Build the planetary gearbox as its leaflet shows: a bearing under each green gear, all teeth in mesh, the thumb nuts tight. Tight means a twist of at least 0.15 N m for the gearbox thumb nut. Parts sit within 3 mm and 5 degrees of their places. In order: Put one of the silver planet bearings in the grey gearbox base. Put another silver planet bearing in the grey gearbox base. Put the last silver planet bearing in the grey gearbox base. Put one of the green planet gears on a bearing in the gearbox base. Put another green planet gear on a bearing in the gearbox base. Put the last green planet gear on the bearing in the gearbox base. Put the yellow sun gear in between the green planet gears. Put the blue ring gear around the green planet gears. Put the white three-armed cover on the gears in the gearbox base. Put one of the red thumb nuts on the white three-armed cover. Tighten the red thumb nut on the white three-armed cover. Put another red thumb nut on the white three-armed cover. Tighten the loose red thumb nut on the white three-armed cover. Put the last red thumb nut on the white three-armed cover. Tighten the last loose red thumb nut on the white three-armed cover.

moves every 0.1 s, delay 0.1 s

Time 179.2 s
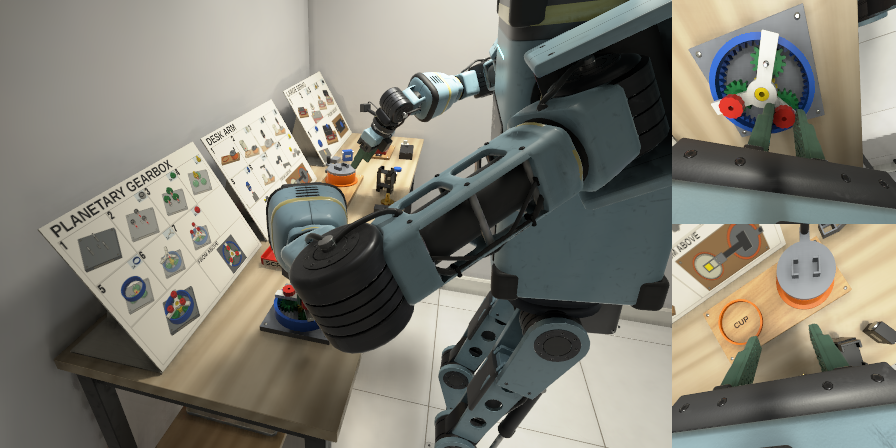C530 R513615546459587528557500582060e605556562 L484632401500600500562500421025e502562327

L499499501501556500500
L499499501501556500500
L499499501501556500500
L499499501501556500500
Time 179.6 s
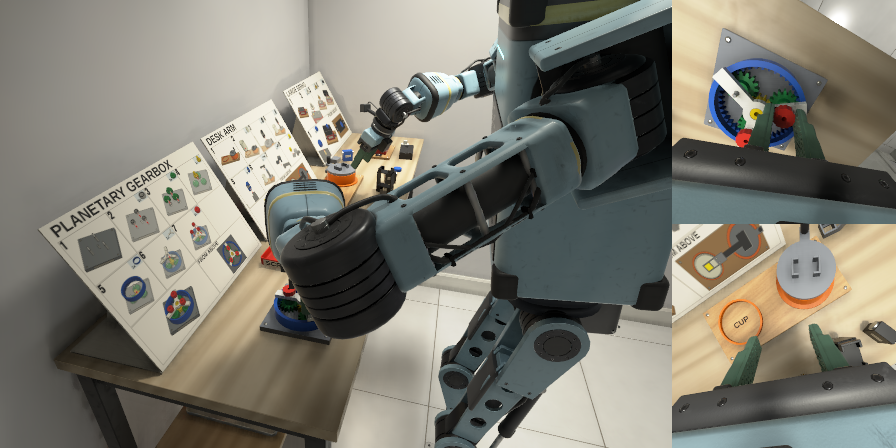C530 R514615546459587528557500582060e605557562 L484632401500600500483500401025e500558328

L499499501501554500500
L499499501501544500500
L499499501501531500500
L499499501501516500500
